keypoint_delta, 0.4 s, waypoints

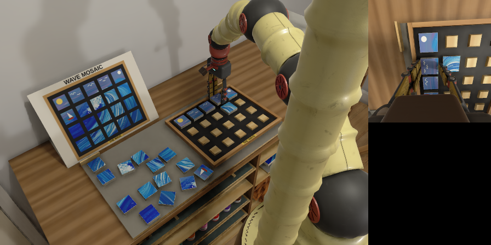R 101 878 1040, 0 100 0, 62 0 -79, 50. Base. Camera 940, -3 70 71, 100 5 0

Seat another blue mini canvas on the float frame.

R501510501491500507504501491 B500500500
